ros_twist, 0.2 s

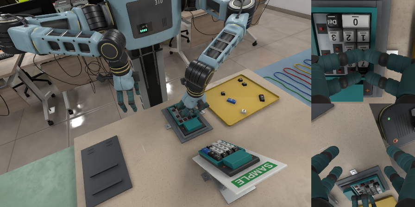R 369 -216 134, 0 0 -100, -90 43 0, 70, tips 19 -43 131, 19 43 131, -19 43 131, -19 -43 131. L 452 -6 28, -17 0 -99, 1 100 0, 0, tips 19 7 109, 19 -7 109, -19 -10 109, -19 10 109. Base. Camera 817 -248 543, -67 18 -72, 39 91 -13

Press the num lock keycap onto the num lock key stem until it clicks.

right_twist: {linear: {x: 0.000, y: 0.000, z: 0.000}, angular: {x: 0.00, y: 0.00, z: 0.00}}
right_gripper: {position: 0.070}
right_thumb: {thumb_x: 0.000, thumb_y: 0.000, thumb_z: 0.000}
right_index: {index_x: 0.000, index_y: 0.000, index_z: 0.000}
right_middle: {middle_x: 0.000, middle_y: 0.000, middle_z: 0.000}
right_ring: {ring_x: 0.000, ring_y: 0.000, ring_z: 0.000}
left_twist: {linear: {x: 0.000, y: -0.003, z: 0.002}, angular: {x: 0.00, y: 0.00, z: 0.00}}
left_gripper: {position: 0.000}
left_thumb: {thumb_x: 0.000, thumb_y: 0.000, thumb_z: 0.000}
left_index: {index_x: 0.000, index_y: 0.000, index_z: 0.000}
left_middle: {middle_x: 0.000, middle_y: 0.000, middle_z: 0.000}
left_ring: {ring_x: 0.000, ring_y: 0.000, ring_z: 0.000}
cmd_vel: {linear: {x: 0.000, y: 0.000}, angular: {z: 0.00}}
